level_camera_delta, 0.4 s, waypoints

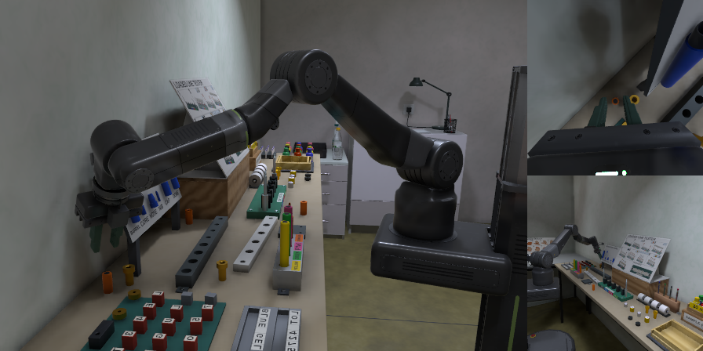R -310 330 813, -28 91 32, 73 -1 68, 28. Base. Camera 437, 0 23 97, 100 0 0

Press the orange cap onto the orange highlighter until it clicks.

R498522499500499501500 B500500500
